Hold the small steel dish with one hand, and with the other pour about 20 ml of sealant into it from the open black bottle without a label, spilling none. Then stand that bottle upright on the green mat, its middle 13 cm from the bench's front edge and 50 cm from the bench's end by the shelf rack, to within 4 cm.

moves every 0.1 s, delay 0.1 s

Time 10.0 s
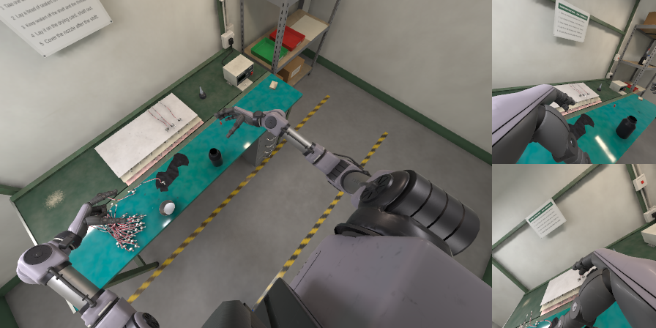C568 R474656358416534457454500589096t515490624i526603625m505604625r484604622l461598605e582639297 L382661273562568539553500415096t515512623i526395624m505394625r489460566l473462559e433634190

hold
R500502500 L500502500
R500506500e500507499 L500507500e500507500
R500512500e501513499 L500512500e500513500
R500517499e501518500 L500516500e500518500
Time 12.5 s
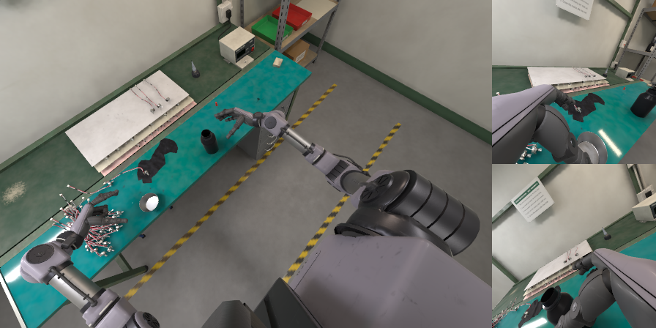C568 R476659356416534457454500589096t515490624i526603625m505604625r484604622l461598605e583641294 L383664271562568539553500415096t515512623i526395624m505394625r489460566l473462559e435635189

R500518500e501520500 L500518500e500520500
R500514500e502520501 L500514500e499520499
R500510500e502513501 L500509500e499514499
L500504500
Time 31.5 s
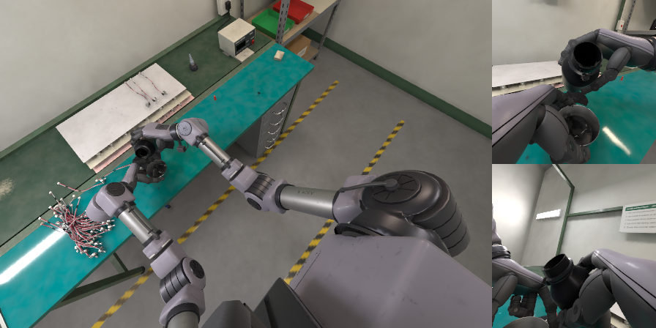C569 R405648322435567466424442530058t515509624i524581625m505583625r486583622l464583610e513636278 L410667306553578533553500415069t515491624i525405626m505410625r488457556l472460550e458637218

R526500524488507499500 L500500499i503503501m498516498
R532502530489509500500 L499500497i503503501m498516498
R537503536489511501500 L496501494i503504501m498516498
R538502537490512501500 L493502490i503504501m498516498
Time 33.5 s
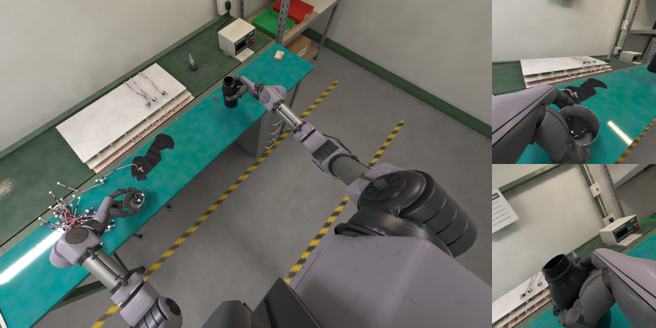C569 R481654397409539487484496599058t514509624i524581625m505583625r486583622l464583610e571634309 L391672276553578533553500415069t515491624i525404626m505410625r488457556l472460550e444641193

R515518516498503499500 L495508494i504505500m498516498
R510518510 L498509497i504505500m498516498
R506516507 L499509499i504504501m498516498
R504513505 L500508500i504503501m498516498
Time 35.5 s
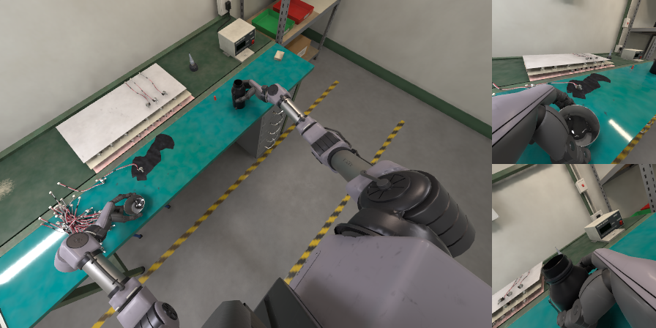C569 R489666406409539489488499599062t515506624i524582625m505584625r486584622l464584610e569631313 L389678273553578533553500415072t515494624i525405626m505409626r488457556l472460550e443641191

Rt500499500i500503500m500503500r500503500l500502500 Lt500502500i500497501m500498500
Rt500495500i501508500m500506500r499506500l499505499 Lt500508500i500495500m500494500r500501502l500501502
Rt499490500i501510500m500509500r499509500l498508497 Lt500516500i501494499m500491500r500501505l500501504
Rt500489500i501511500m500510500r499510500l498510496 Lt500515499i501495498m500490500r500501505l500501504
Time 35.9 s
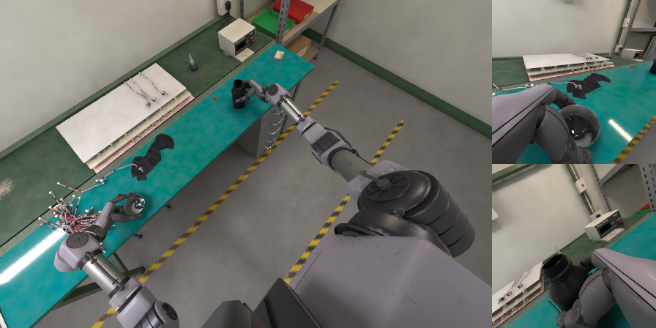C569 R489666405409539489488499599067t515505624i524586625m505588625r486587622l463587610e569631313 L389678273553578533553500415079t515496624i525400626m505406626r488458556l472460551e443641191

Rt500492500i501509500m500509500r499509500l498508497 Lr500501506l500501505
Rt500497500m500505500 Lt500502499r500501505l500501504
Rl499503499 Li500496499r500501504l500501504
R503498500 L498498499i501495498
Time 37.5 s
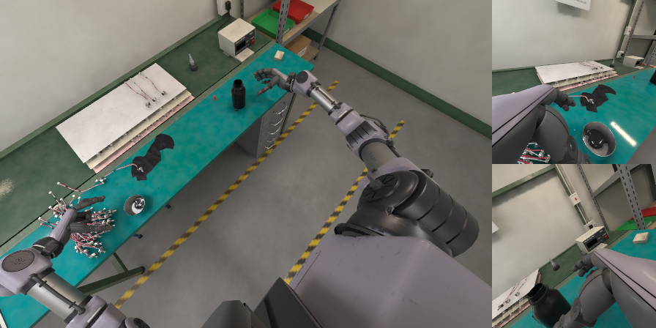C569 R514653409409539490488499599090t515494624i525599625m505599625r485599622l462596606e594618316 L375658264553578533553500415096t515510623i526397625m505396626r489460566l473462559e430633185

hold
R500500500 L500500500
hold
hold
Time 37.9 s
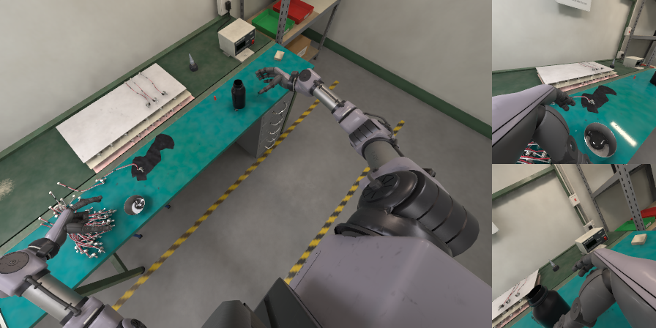C569 R516652409409539489488499599090t515494624i525599625m505599625r485599622l462596606e595617316 L374657263553578533553500415096t515510623i526396625m505396626r489460566l473462559e429632185

hold
hold
hold
hold
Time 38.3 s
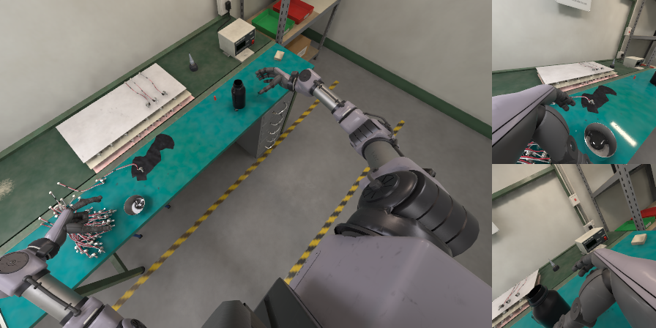C569 R516652409409539489488499599090t515494624i525599625m505599625r485599622l462596606e595617316 L374657263553578533553500415096t515510623i526396625m505396626r489460566l473462559e429632185

hold
hold
hold
hold
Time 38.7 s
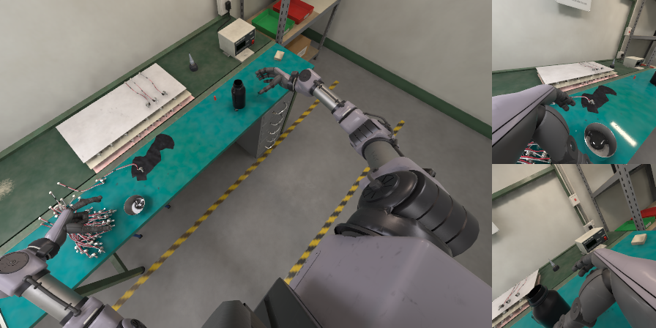C569 R516652409409539489488499599090t515494624i525599625m505599625r485599622l462596606e595617316 L374657263553578533553500415096t515510623i526396625m505396626r489460566l473462559e429632185

hold
hold
hold
hold
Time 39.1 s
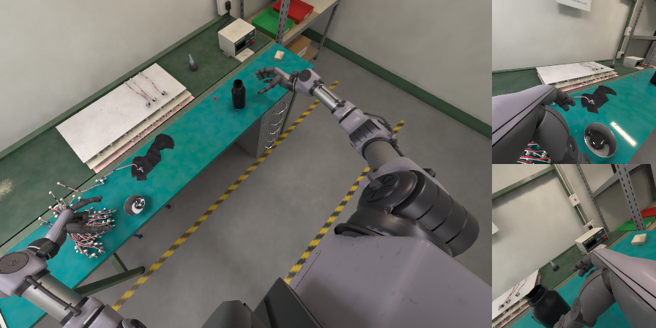C569 R516652409409539489488499599090t515494624i525599625m505599625r485599622l462596606e595617316 L374657263553578533553500415096t515510623i526396625m505396626r489460566l473462559e429632185

hold
hold
hold
hold
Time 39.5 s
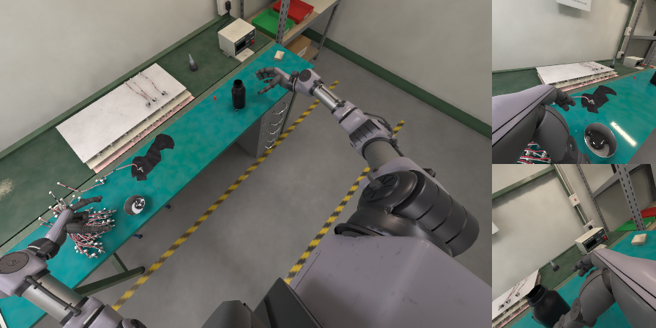C569 R516652409409539489488499599090t515494624i525599625m505599625r485599622l462596606e595617316 L374657263553578533553500415096t515510623i526396625m505396626r489460566l473462559e429632185

hold
hold
hold
hold
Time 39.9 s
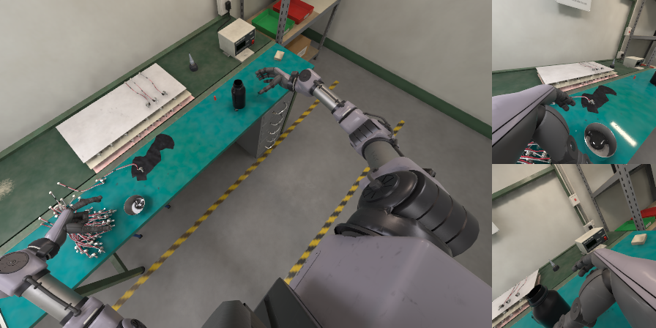C569 R516652409409539489488499599090t515494624i525599625m505599625r485599622l462596606e595617316 L374657263553578533553500415096t515510623i526396625m505396626r489460566l473462559e429632185

hold
hold
hold
hold
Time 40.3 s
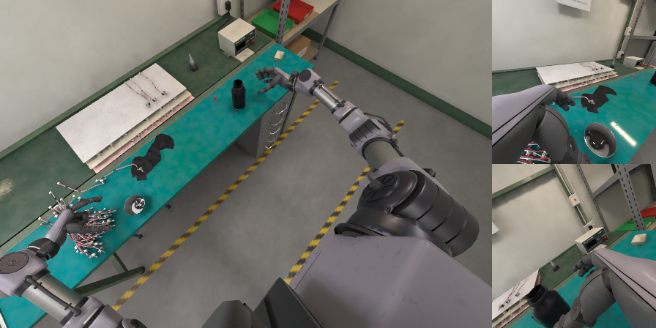C569 R516652409409539489488499599090t515494624i525599625m505599625r485599622l462596606e595617316 L374657263553578533553500415096t515510623i526396625m505396626r489460566l473462559e429632185

hold
hold
hold
hold
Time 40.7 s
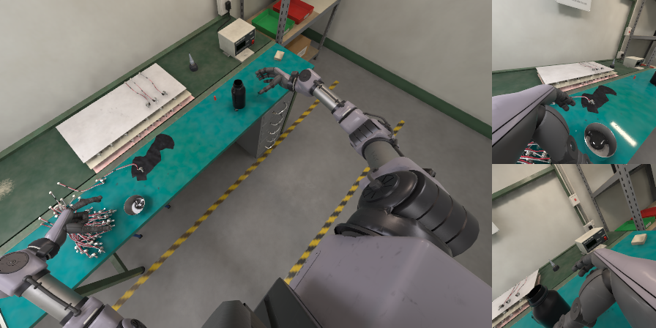C569 R516652409409539489488499599090t515494624i525599625m505599625r485599622l462596606e595617316 L374657263553578533553500415096t515510623i526396625m505396626r489460566l473462559e429632185

hold
hold
hold
hold
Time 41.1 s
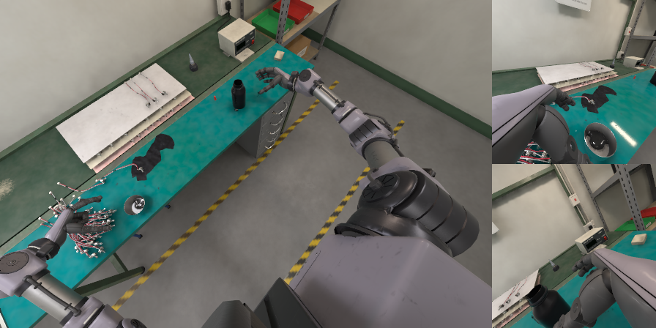C569 R516652409409539489488499599090t515494624i525599625m505599625r485599622l462596606e595617316 L374657263553578533553500415096t515510623i526396625m505396626r489460566l473462559e429632185

hold
hold
hold
hold
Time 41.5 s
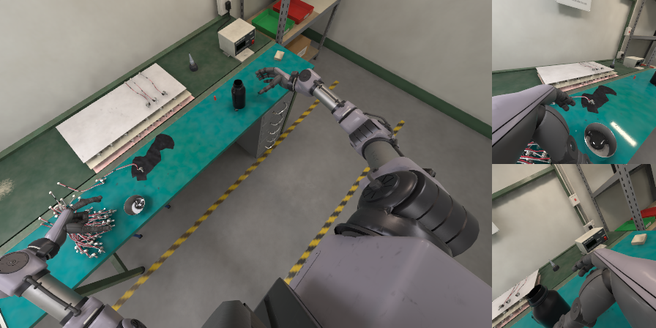C569 R516652409409539489488499599090t515494624i525599625m505599625r485599622l462596606e595617316 L374657263553578533553500415096t515510623i526396625m505396626r489460566l473462559e429632185

hold
hold
hold
hold
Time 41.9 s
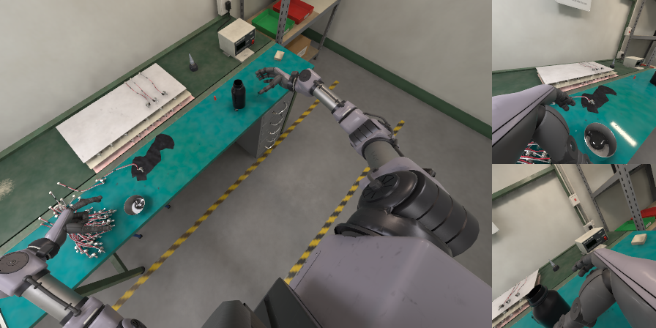C569 R516652409409539489488499599090t515494624i525599625m505599625r485599622l462596606e595617316 L374657263553578533553500415096t515510623i526396625m505396626r489460566l473462559e429632185

hold
hold
hold
hold
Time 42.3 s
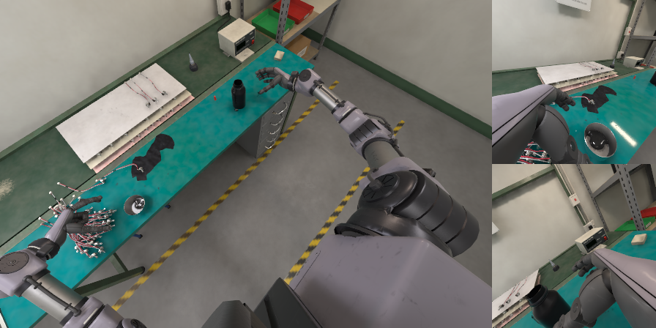C569 R516652409409539489488499599090t515494624i525599625m505599625r485599622l462596606e595617316 L374657263553578533553500415096t515510623i526396625m505396626r489460566l473462559e429632185

hold
hold
hold
hold
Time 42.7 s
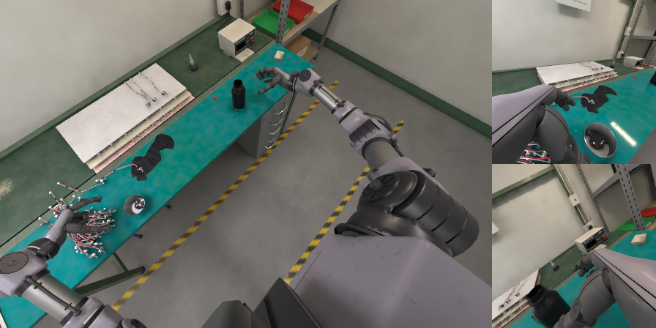C569 R516652409409539489488499599090t515494624i525599625m505599625r485599622l462596606e595617316 L374657263553578533553500415096t515510623i526396625m505396626r489460566l473462559e429632185

done
